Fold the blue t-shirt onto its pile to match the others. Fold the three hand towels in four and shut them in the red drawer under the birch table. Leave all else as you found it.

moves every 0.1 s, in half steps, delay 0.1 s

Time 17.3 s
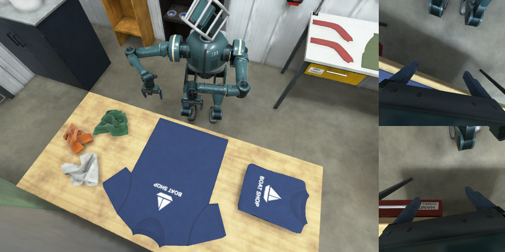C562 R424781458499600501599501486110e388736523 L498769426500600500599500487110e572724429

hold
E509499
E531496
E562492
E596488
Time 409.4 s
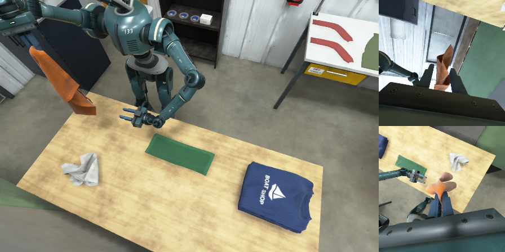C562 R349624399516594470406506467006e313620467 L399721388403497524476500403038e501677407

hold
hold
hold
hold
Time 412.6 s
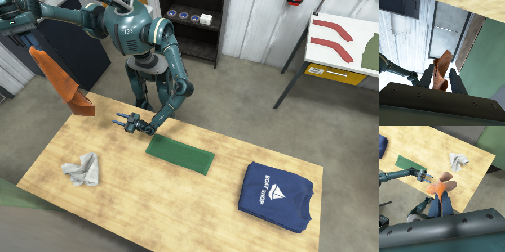C562 R349624399516594470406506467006e313620467 L385729385405487528472500404038e485689402

L451510499503504510500
L451508504503504510500
L450504506503504512500
L452502510505502511500
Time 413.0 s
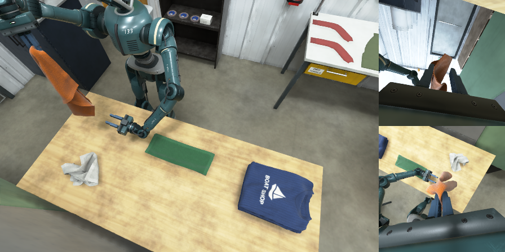C562 R349624399516594470406506467006e313620467 L374731385407479530469500405038e473696402

L452498512504502509500e448518503
L451492514503502510500
L450484515503500510500
L451482517504500509500
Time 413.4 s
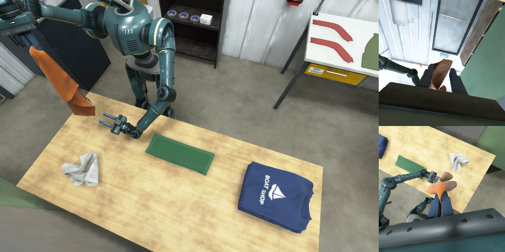C562 R349624399516594470406506467006e313620467 L364731387410471532467500406038e462700403

L453480518503500507500
L457482516
L462484514
L471488509
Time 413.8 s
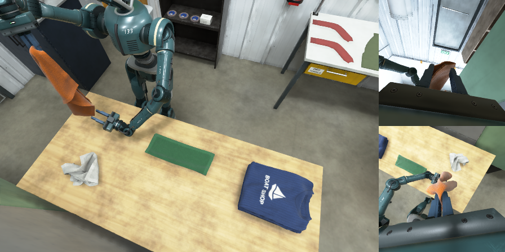C562 R349624399516594470406506467006e313620467 L354727391411466531467500406038e455702404

L481492507
L491496504
L496498502
hold
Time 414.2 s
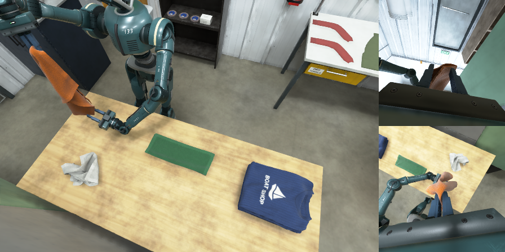C562 R349624399516594470406506467006e313620467 L349725392411466531467500406038e453702404

hold
hold
hold
hold
hold
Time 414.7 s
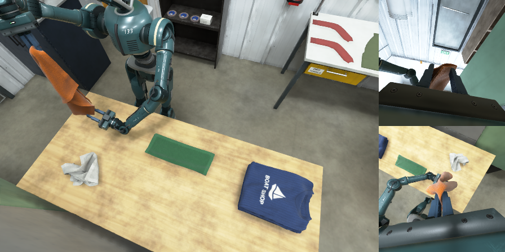C562 R349624399516594470406506467006e313620467 L349725392411466531467500406038e453702404

hold
hold
L500500500500500500462
hold
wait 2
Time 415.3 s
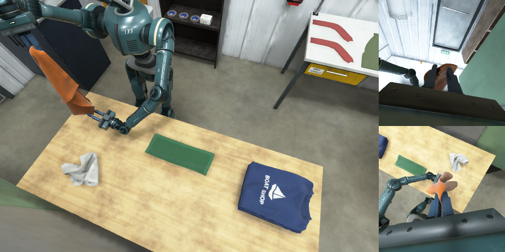C562 R349624399516594470406506467006e313620467 L349725392411466531467500406020e453702404

hold
hold
hold
hold
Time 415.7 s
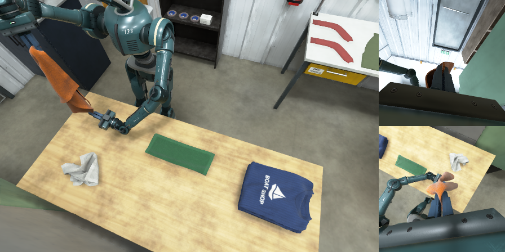C562 R349624399516594470406506467006e313620467 L349725392411466531467500406003e453702404

hold
hold
hold
hold
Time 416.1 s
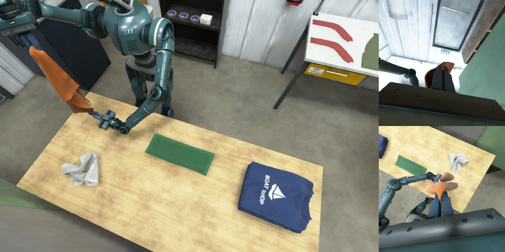C562 R349624399516594470406506467006e313620467 L349725392411466531467500406003e453702404

hold
hold
hold
hold
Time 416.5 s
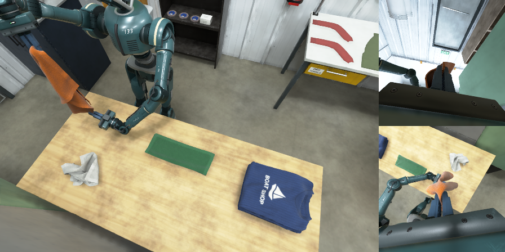C562 R349624399516594470406506467006e313620467 L349725392411466531467500406003e453702404

hold
hold
hold
hold
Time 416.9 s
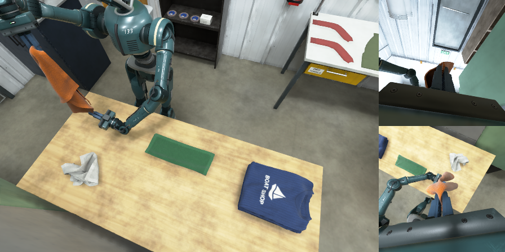C562 R349624399516594470406506467006e313620467 L349725392411466531467500406003e453702404

hold
hold
hold
hold
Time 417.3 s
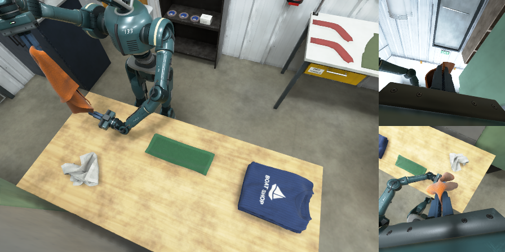C562 R349624399516594470406506467006e313620467 L349725392411466531467500406003e453702404

hold
hold
hold
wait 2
R493506503500498500500 L513496496497500495500
